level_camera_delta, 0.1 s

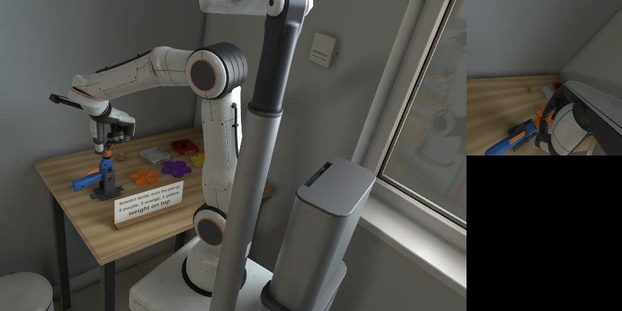R -302 689 1095, 0 100 0, 25 0 97, 0, tips 25 51 154, 26 82 155, 9 61 106, -14 57 94, -30 55 85. Base. Camera 859, 8 50 86, 99 -16 0

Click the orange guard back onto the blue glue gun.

R501513499499500500503t500498501i499503502m500500500r499500500l500500500 B500500500
